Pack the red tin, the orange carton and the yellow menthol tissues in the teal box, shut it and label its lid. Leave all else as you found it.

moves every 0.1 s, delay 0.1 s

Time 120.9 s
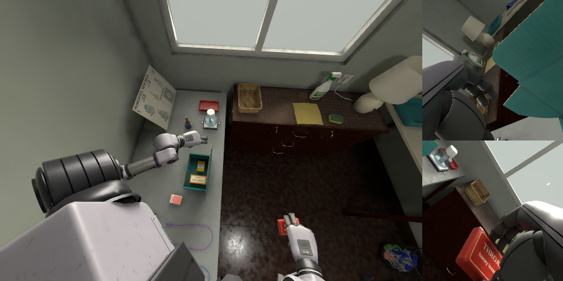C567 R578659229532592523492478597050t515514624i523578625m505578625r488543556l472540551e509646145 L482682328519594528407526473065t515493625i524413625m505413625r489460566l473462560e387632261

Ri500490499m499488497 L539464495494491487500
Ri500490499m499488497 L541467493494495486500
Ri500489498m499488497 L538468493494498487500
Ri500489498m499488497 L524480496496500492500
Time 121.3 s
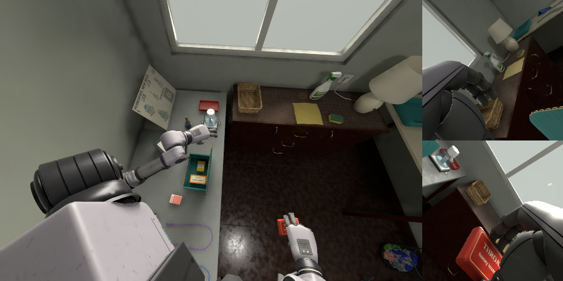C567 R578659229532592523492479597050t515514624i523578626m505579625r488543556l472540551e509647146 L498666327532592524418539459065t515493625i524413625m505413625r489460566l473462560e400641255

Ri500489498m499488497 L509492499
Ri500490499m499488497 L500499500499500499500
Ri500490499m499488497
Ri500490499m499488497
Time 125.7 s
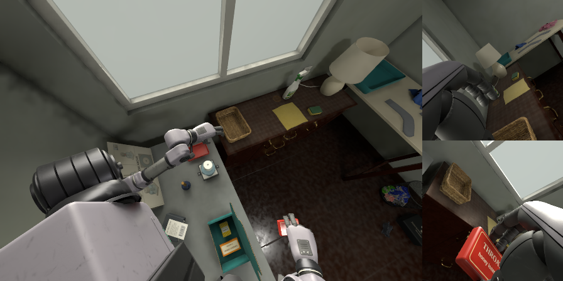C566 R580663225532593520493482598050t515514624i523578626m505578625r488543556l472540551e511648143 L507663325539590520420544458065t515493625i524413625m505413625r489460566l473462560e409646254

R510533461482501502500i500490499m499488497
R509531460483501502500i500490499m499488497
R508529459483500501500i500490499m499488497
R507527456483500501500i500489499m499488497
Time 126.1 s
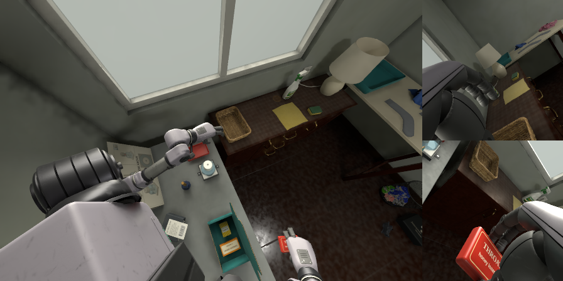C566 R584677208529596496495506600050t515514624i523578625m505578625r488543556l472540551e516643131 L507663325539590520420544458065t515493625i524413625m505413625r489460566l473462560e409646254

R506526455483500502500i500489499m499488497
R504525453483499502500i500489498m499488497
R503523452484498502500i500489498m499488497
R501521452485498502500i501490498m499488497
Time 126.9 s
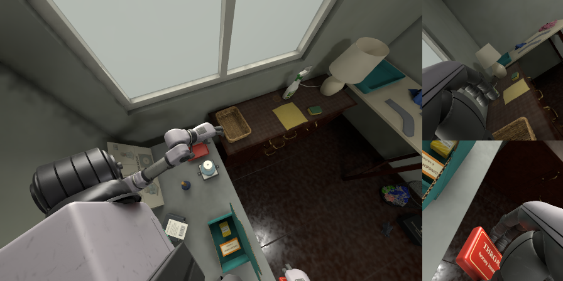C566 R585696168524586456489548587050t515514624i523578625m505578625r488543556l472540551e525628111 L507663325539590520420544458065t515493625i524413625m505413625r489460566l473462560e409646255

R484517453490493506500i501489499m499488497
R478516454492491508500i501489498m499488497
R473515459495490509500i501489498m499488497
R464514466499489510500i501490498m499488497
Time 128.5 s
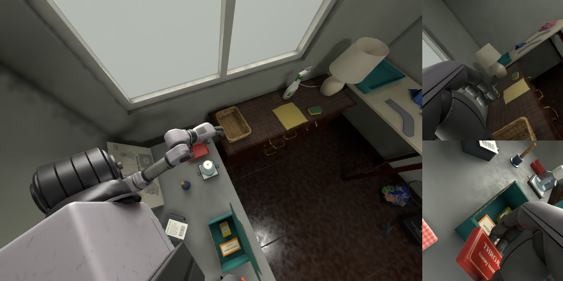C566 R534716160523597497451514586050t515514624i523578625m505578625r488543556l472540551e494611100 L507663325539590520420544458065t515493625i524413625m505413625r489460566l473462560e409646254

R488506549514508494500i501489499m499488497
R490505551514508493500i501489499m499488497
R491504549512508494500i501489498m499488497
R494502534508505496500i501489498m499488497
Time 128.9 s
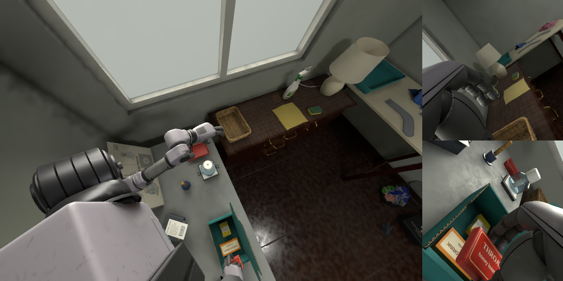C566 R529719181533594513462500592050t515514624i523578626m505578625r488543556l472540551e475621116 L507663325539590520420544458065t515493625i524413625m505413625r489460566l473462560e409646254

Ri501490498m499488497
Ri501490499m499488497
R501500499i501490499m499488497
R500502500i501490499m499488497
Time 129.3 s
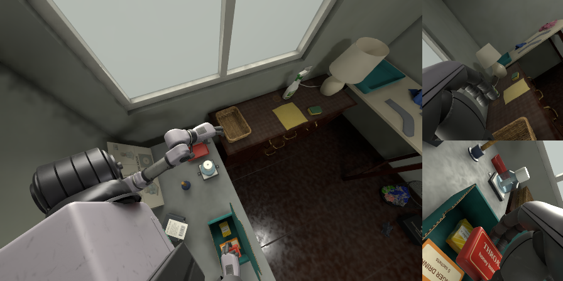C566 R528719190537591518466495594050t515514624i523578625m505578625r488543556l472540551e470623124 L507663325539590520420544458065t515493625i524413625m505413625r489460566l473462560e409646254

R502519500i501489499m499488497
R505539499500501500500i501489499m499488497
R506546500i501489499m499488497
R504543500i501489498m499488497
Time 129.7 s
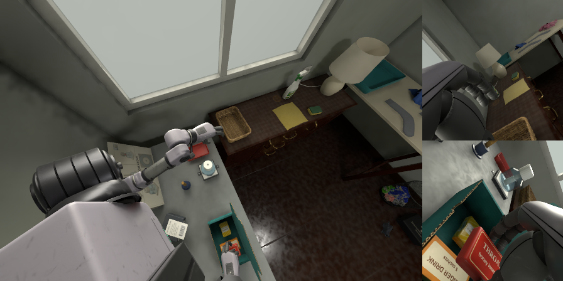C566 R528727190537591518466495594050t515514624i523578625m505578625r488543556l472540551e473628126 L507663325539590520420544458065t515493625i524413625m505413625r489460566l473462560e409646254

R501534500i501490498m499488497
R500525500t501518498i501492499m499491498
R500514500t500507499i500497500m500496499
Rt500500499i500500501m500501500
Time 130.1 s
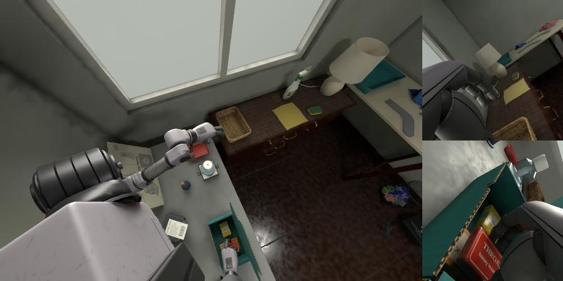C566 R530742190537591518467495594050t515514624i523578625m505578625r488543556l472540551e480635131 L507663325539590520420544458065t515493625i524413625m505413625r489460566l473462560e409646254

Rt500499500i500501500
Rm500501500
R500500500i500501500m500501500
Rt500498500i500503500m500503500
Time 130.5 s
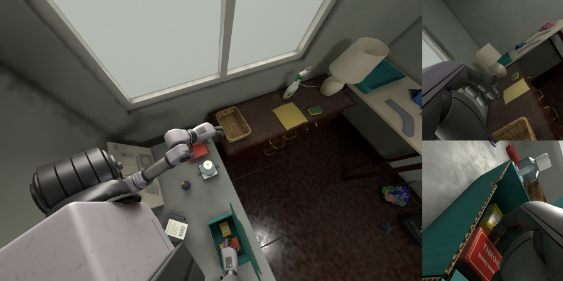C566 R530743190537591518466495594054t515511624i523580625m505580625r488543556l472540551e481636132 L507663325539590520420544458065t515493625i524413625m505413625r489460566l473462560e409646254

Rt500495500i501506500m500506500r500499502l500499502
Rt500494500i501506500m500506500r500499505l501498505
Rt500496500r500499505l501498506
Rt500499500r500499506l500499505
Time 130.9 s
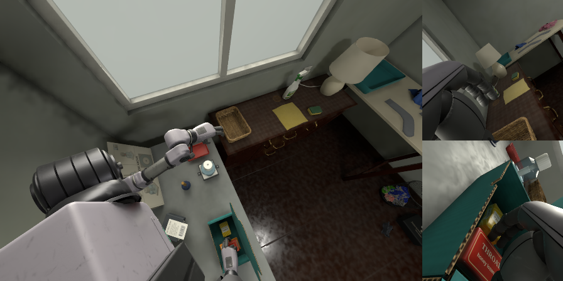C566 R530743190537591518466495594063t515507624i524586626m505586625r488542558l473539553e481636132 L507663325539590520420544458065t515493625i524413625m505413625r489460566l473462560e409646254

Rr500499505l500499503
Rr500499504l500500502
hold
Rl500500501
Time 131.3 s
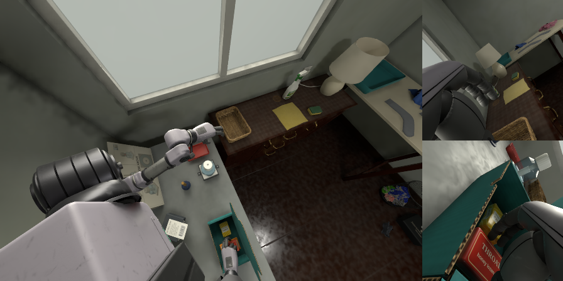C566 R530743190537591518466495594066t515506624i524587626m505587625r489540565l473538559e481636132 L507663325539590520420544458065t515493625i524413625m505413625r489460566l473462560e409646254

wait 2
R499479500 L499500494502507500500t500497500i500504500m500503500
R498457499 L497501488503514499500t500495500i499506500m500505500
R494446498 L495501485504518499500m500505500
R494448498501499501500t500502500i500499500m500498500 L496501486504518499500t500496500i500505500m500505500
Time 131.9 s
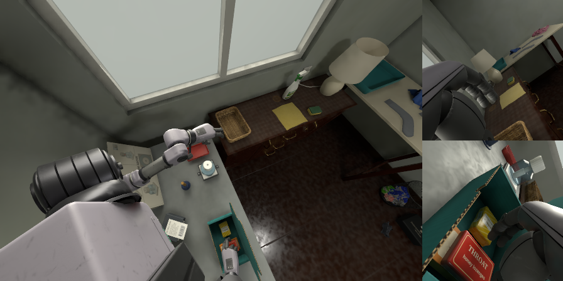C566 R529735190537591518466495594066t515506624i524587626m505587625r489540566l473538559e476632129 L507663322541589519417545467060t515491625i524416625m505416625r489460566l473462560e404644257

R499448500503495502500t500506500i500496500m500495500 L498501486504518499500t500496500m500504500
R504448500504491504500m500495500 L497501486504518498500t500496500
R504452502505487506500t500505500i500496500m500495500 L497501486503518498500t500497500i500502500m500502500l500500499
R501459504505485507500t500504500i500496500m500496500 L497500486503518499500t500500499i500501500m500501500l500500499
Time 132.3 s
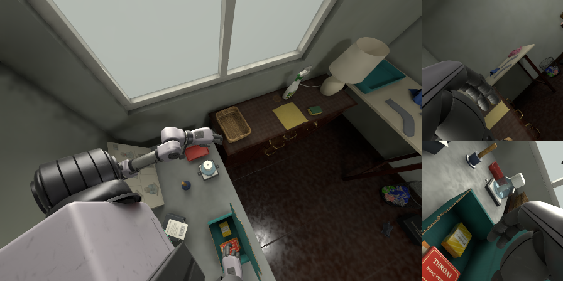C566 R529713190533592523460491591058t515511624i524584626m505583625r489540566l473538559e474621118 L506664316546588513412547492050t515486625i523421625m505421625r489460566l473462560e393636268

R498465505505483507500t500499500i500499500m500499500 L497500486504518499500t500499500l500500501
R496469505504483507500t500505500i500497500m500497500 L497501486504518499500l500500501
R495472505504483507500t500501500i500499500m500499500 L498501487504518499500
R495473506504483507500t500504500i500498500m500498500 L498501487504519499500
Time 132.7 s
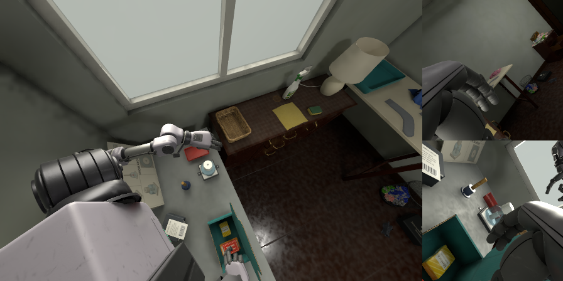C566 R527698192517592534442481580052t515513624i524581626m505579625r489540566l473538559e490616105 L505664310550586506414548517048t515485624i523422625m505422625r489460566l473462560e386627281

R497474506504482508500t501500500m500500499 L498501486504519499500
R499474508504483508500t501500500m500500499 L497501486503518499500t500501500
R502471509504483509500t500499500m500501500 L498501485503518499500
R504468512504484509500 L498500487504518499500
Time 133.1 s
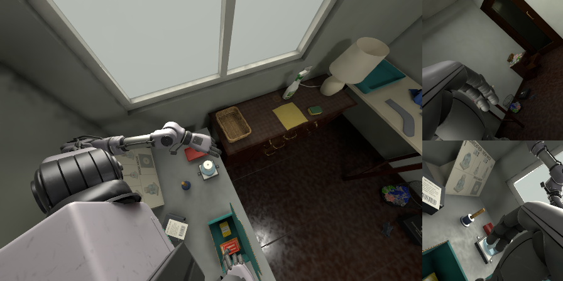C566 R525686195499591541427471562048t516516624i523579626m505578625r489540566l473538559e509614099 L504665304552585498423548541047t515484625i523422625m505422625r489460566l473462560e385621292

R509464515504484509500 L498500486504519499500
R513461518504483509500 L497500486504519499500
R519460520504483507500 L498501486503518499500
R524461523503484503500 L498501487504518499500
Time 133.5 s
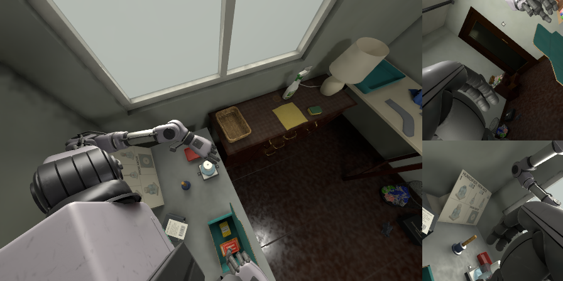C566 R527672201478587543419458542049t515515624i523579626m505579625r489540566l473538559e530615102 L503665298552585490437546563048t515485625i523422625m505422625r489460566l473462560e388622295

R532472527504485497500 L498501487504518500500
R537487530505487493500 L497500487504518500500
R538507533505489490500 L498500486504518500500
R533520531504492489500 L499500486504518499500
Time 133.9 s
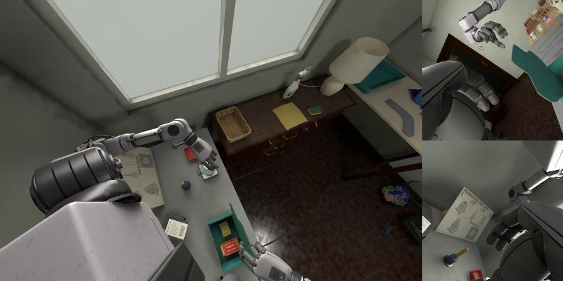C566 R539660211470586542411459521049t515515624i523579626m505579625r489540566l473538559e540629117 L502665292549585482456542579048t515485625i523422625m505422625r489460566l473462560e394629293

R519518521502496492500 L498501486504518499500
R507508508 L498501486504518500500
L498502485504518500500
L499501486504518500500
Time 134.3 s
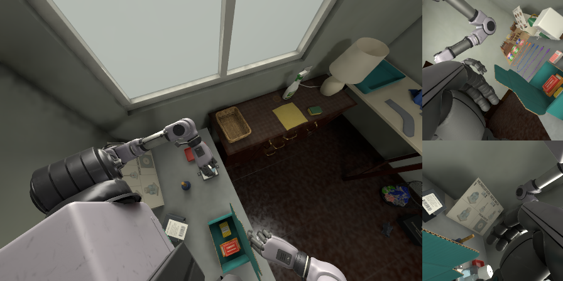C566 R548665219476587543406468513049t515515624i523579626m505579625r489540566l473538559e535643136 L501665285545586475479538590048t515485625i523422625m505422625r489460566l473462560e404638288

L498500486504518500500
L499500487503516500500
L499500492502510500500
L500500497
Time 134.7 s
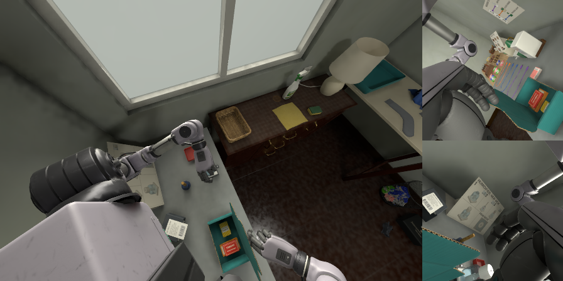C566 R548666219477587543406468513049t515515624i523579626m505579625r489540566l473538559e535643137 L500665279539587469502533595048t515485625i523422625m505422625r489460566l473462560e416646280

hold
hold
B500499499
B499495491
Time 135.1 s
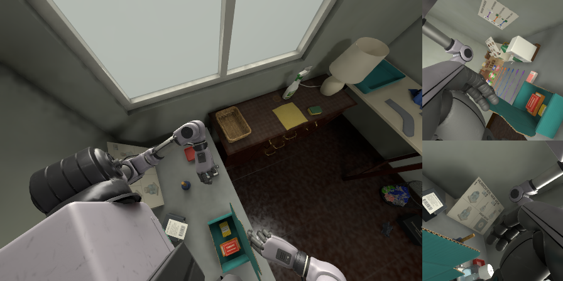C566 R548666219477587543406468513049t515515624i523579626m505579625r489540566l473538559e535643137 L500665279538587469505532595048t515485625i523422625m505422625r489460566l473462560e418647279

B498488475
B496480457
B495472443
B494468434
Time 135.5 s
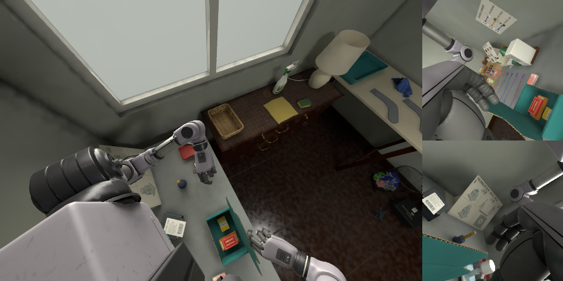C567 R547665216478587544407468516049t515515624i523579626m505579625r489540566l473538559e532643136 L499665276537587468508532594048t515485625i523422625m505422625r489460566l473462560e416647278

B493467432
B493468435
B495472443
B496479456
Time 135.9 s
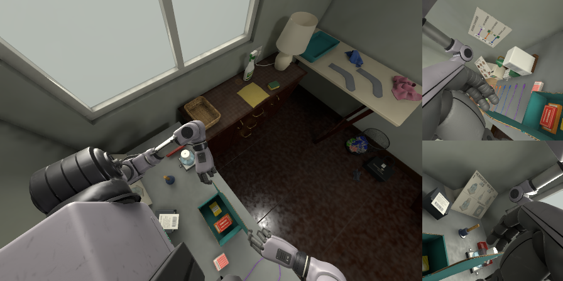C566 R546668221477587544406468515049t515515624i523579626m505579625r489540566l473538559e531645142 L498668282537587468507532595048t515485625i523422625m505422625r489460566l473462560e414649284

B498488474
hold
hold
hold
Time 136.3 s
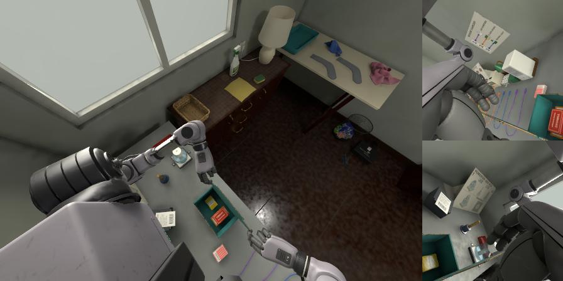C566 R554664221476587543406468511049t515515624i523579626m505579625r489540566l473538559e542641137 L503664279539587470503532595048t515485625i523422625m505422625r489460566l473462560e422646277

hold
hold
hold
R500516501 L500516500
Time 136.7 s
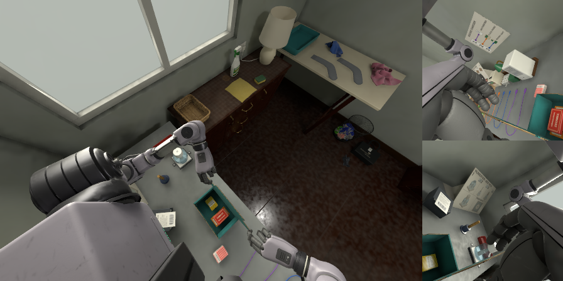C566 R554664221476587543406468511049t515515624i523579626m505579625r489540566l473538559e542642138 L503664279539587469503532595048t515485625i523422625m505422625r489460566l473462560e422646277

R500532501 L500532501
R499540501 L499540501
R500540501 L500540501
R500541502 L500541501
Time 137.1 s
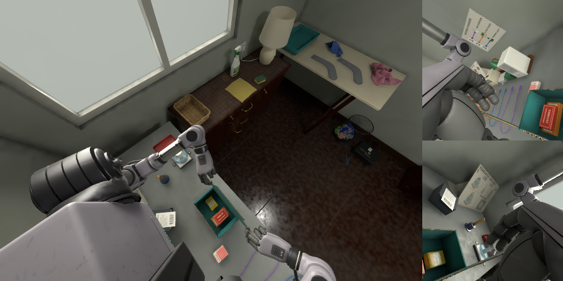C566 R554676221475587543406468511049t515515624i523579626m505579625r489540566l473538559e536645142 L503676279539587469503532595048t515485625i523422625m505422625r489460566l473462560e424647272

R500537501499499499500 L500538501
R500523501 L500524501
R501508500
hold
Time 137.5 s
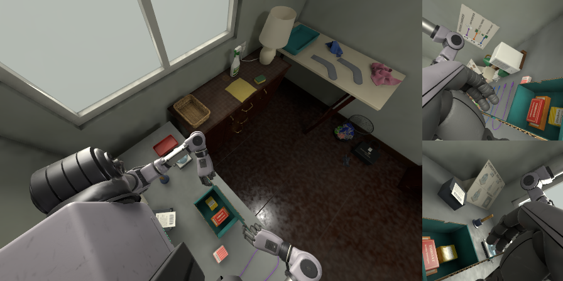C566 R554689221475587542406468510049t515515624i523579626m505579625r489540566l473538559e530648149 L503689279539587469503532595048t515485625i523422625m505422625r489460566l473462560e429649266

hold
R499500500
hold
R499507499 L499508500
R498521498 L498521498
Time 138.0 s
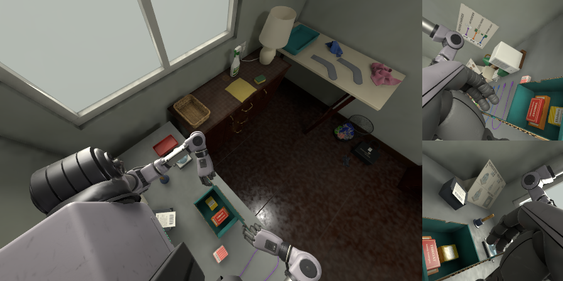C566 R553689221476587542406469510049t515515624i523579626m505579625r489540566l473538559e529648149 L503689279539587469503532595048t515485625i523422625m505422625r489460566l473462560e429649266

R497531497500501500500 L498531497
R498532498 L499532498
R500525499 L500524500
R501512500 L500512501
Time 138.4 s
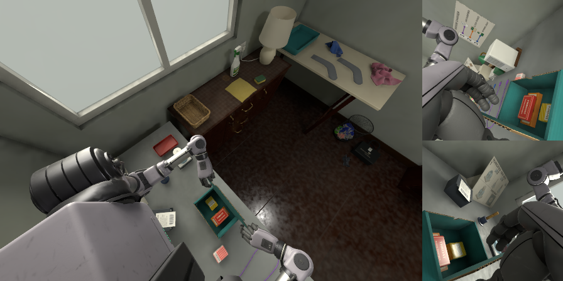C566 R553700220476587543406468511049t515515624i523579626m505579625r489540566l473538559e527649152 L503700279539587469503532595048t515485625i523422625m505422625r489460566l473462560e432650263

hold
R500500500500500500500
Rt500503500i500496500m500497500 Lt500496500i500503500m500504500
Rt500505500i499494500m500495500 Lt500495500i500505500m500505500
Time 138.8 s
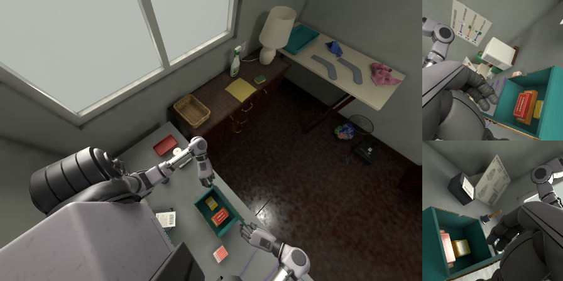C566 R553703220476587543406468511049t515515624i523579626m505579625r489540566l473538559e527650153 L503703279539587469503532595048t515485625i523422625m505422625r489460566l473462560e433650263

Rm500495500 Lt500495500m500505500
Rt500504500i499494500m500495500 Lt500495500i500505500m500505500
Rt500504500i499494500m500495500 Lt500496500i500505500m500505500
Rt500504500i499494500m500495500 Lt500496500i500505500m500505500
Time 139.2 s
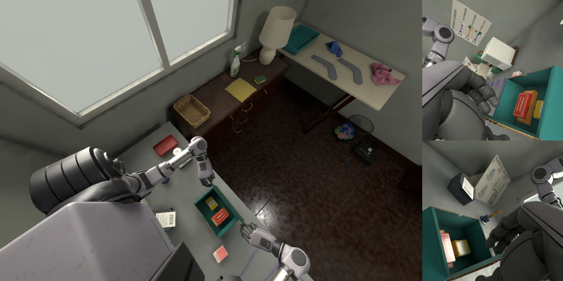C566 R553703220476587543406468511038t515520624i523572626m505573625r489540566l473538559e527650154 L503703279539587469503532595037t515479625i523427625m505428625r489460566l473462560e433650263

Rt500504500i499493500m500495500 Lt500495500i500505500m500505500
Rt500504500i499493500m500495500 Lt500495500i500505500m500505500
Rt500504500i499493499m500495500 Lt500495500i500505500m500506500
Rt500505500i499493499m500495500 Lt500495500i500505500m500506500
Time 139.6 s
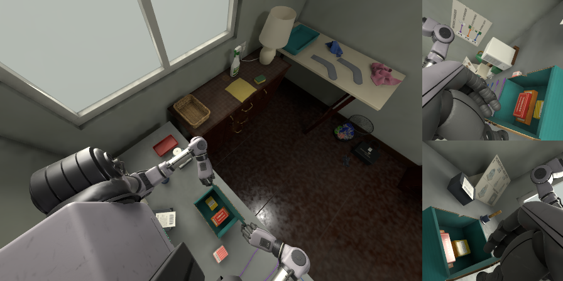C566 R553703220476587543406468511025t515525624i522563626m505566625r489540566l473538559e527650154 L503703279539587469503532595025t515474625i522434625m505434626r489460566l473462560e433650263

Rt500505500i499494500m500495500 Lt500498500i500505500m500500499
Rt500500499m500499500 Lt500500499i500505500
Rt500499500i500495500m500501500 Li500505500
Rt500505499i500498499m500497499 Li500505500
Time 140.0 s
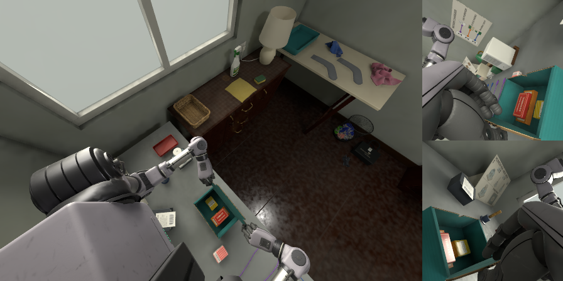C566 R553703220476587543406468511017t515528625i521556626m505563626r489540566l473538559e527650153 L503703279539587469503532595019t515472625i522440625m505435625r489460566l473462560e433650263

Rt501516496i500494497m500492497r500500498l500500498 Li499505500
Rt502524493i499491496m500488495r500500497 Li499506500
Rt503524492i499491496m500486494r500500497l500500497 Lt501496500i500502499m500501500
Rt503519493i499493497m500484493r500500497 Lt501486497i500506497m500506498r500500498l500500498
